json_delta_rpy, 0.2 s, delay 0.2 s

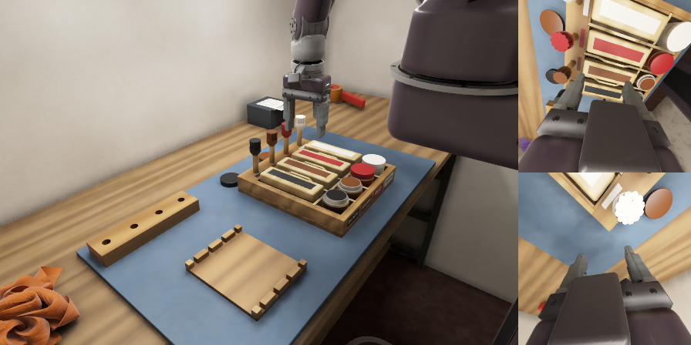R 510 -234 914, 0 0 -100, 59 81 0, 71. L 389 -54 966, -1 0 -100, -99 -11 1, 71. Base. Camera -7 579 1276, 56 -66 -50, -77 -64 -2

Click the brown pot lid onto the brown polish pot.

{"right": {"position": {"x": 4.1, "y": 44.0, "z": -8.1}}, "left": {"position": {"x": 29.7, "y": 24.9, "z": -0.4}, "rotation": {"roll": 0.1, "pitch": 0.2, "yaw": -8.3}}}
